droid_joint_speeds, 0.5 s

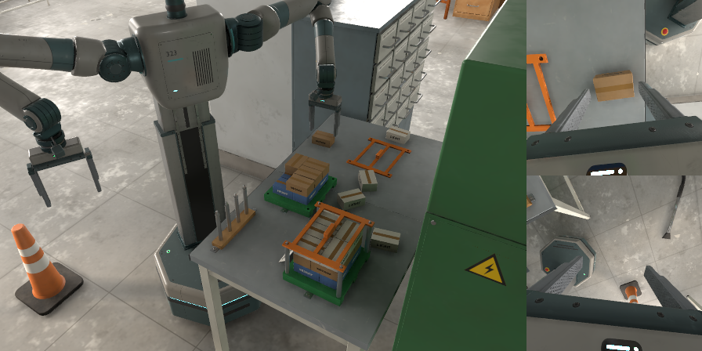R joints -7 112 -6 131 -81 66 -140, 381 -465 283, 0 0 -100, 0 -100 0, 128. L joints 82 118 -130 135 -125 55 -29, 142 532 65, 0 0 -100, -83 -55 0, 99. Torso joints 808. Base. Camera 1507 -358 1070, -73 32 -61, 43 90 -4

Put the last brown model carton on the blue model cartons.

[0.00, 0.00, 0.00, 0.00, 0.00, 0.00, 0.00, 0.00, 0.01, -0.14, -0.19, -0.10, -0.15, -0.15, 0.15, 0.23, 0.000, 0.000, 0.000, 0.000]
